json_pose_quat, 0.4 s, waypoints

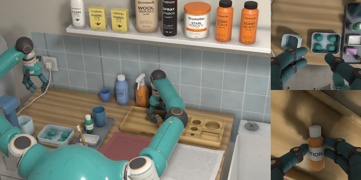R 657 -133 40, -1 0 -100, 53 -85 0, 24, tips 0 -20 145, 12 21 146, -12 21 146. L 436 363 274, 15 0 -99, 0 -100 0, 31, tips 0 25 145, 12 -23 146, -12 -24 147. Base. Camera -925 -591 1258, 79 29 -54, 31 -95 -5
{"right": {"position": [0.657, -0.133, 0.040], "rotation": [0.001, 0.962, 0.274, -0.003], "gripper": 0.024, "thumb": [0.000, -0.020, 0.145], "index": [0.012, 0.021, 0.146], "middle": [-0.012, 0.021, 0.146]}, "left": {"position": [0.436, 0.363, 0.274], "rotation": [0.002, -0.997, 0.001, -0.073], "gripper": 0.031, "thumb": [0.000, 0.025, 0.145], "index": [0.012, -0.023, 0.146], "middle": [-0.012, -0.024, 0.147]}, "base": [0.000, 0.000, 0.000]}

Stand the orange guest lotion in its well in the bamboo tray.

{"right": {"position": [0.652, -0.134, 0.040], "rotation": [-0.001, 0.885, 0.466, -0.005], "gripper": 0.010, "thumb": [0.000, -0.013, 0.142], "index": [0.012, 0.015, 0.145], "middle": [-0.012, 0.016, 0.144]}, "left": {"gripper": 0.032, "thumb": [0.000, 0.025, 0.146], "index": [0.012, -0.024, 0.147], "middle": [-0.012, -0.024, 0.146]}}
